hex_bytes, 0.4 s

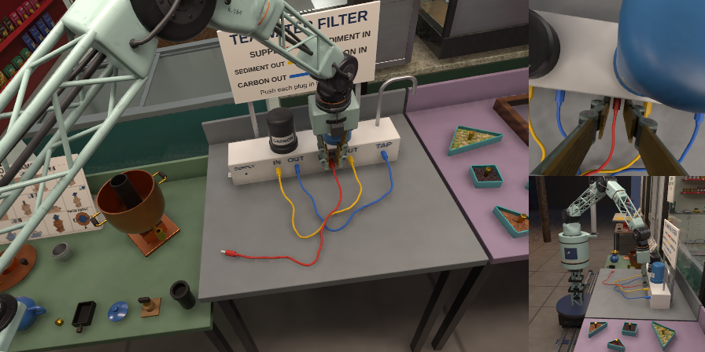R 94 762 779, -1 99 11, 100 0 7, 28. Camera 832, -11 71 69, 99 15 0

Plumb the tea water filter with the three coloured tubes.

6ED71C61E82A801631D7A
